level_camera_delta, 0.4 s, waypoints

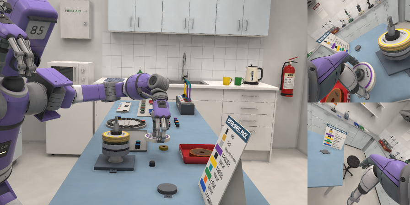R -334 64 779, 0 100 0, 88 0 -48, 96, tips 15 -12 123, 21 106 124, 4 106 125, -13 107 122. L 25 334 1219, -3 100 -3, -20 2 98, 93, tips 16 5 124, 24 -104 125, 6 -103 126, -10 -41 58. Base. Camera 427, 1 17 99, 100 -3 0

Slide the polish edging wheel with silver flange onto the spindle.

R500500500500500500500 L440420470500501500485t501465500i499519503m500516500r500500499 B500500500
